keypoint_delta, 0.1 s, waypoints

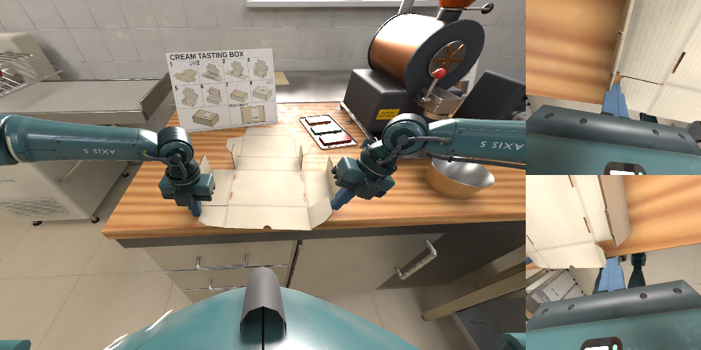R 179 378 296, -32 95 1, 95 32 -4, 0. L -176 426 309, -3 100 0, 100 3 -4, 0. Base. Head 0 44. Camera 438, 0 69 73, 100 0 0

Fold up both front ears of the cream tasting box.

R448503501485493498483495498 L503500500506500499506501500 B500500500 E501500
